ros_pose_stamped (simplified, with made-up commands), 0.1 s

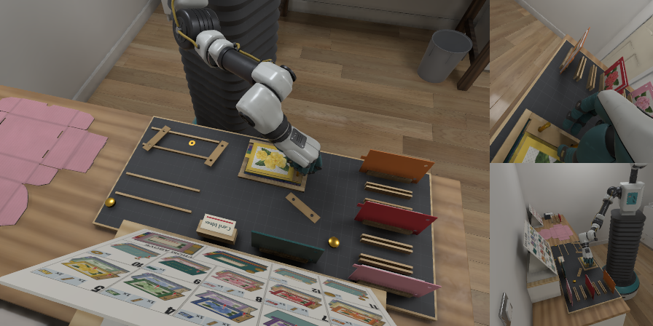R 576 -372 60, 4 1 -100, 93 37 4, 21, tips 15 29 125, 24 65 125, 6 65 125, -10 40 66, -22 39 60. Base. Camera 751 -765 725, -37 39 -85, 76 65 -3
pose: {position: {x: 0.5760, y: -0.3721, z: 0.0596}, orientation: {x: 0.560, y: 0.828, z: 0.013, w: 0.014}}
gripper: {position: 0.0209}
thumb: {thumb_x: 0.0153, thumb_y: 0.0288, thumb_z: 0.1248}
index: {index_x: 0.0235, index_y: 0.0648, index_z: 0.1254}
middle: {middle_x: 0.0062, middle_y: 0.0646, middle_z: 0.1254}
ring: {ring_x: -0.0102, ring_y: 0.0403, ring_z: 0.0662}
little: {little_x: -0.0218, little_y: 0.0387, little_z: 0.0598}
base: {forward: 0.0000, left: 0.0000, turn_left: 0.000}

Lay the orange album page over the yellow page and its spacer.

pose: {position: {x: 0.5757, y: -0.3713, z: 0.0774}, orientation: {x: 0.560, y: 0.829, z: 0.013, w: 0.014}}
gripper: {position: 0.0213}
thumb: {thumb_x: 0.0154, thumb_y: 0.0289, thumb_z: 0.1248}
index: {index_x: 0.0240, index_y: 0.0652, index_z: 0.1255}
middle: {middle_x: 0.0061, middle_y: 0.0638, middle_z: 0.1255}
ring: {ring_x: -0.0102, ring_y: 0.0405, ring_z: 0.0662}
little: {little_x: -0.0215, little_y: 0.0387, little_z: 0.0598}
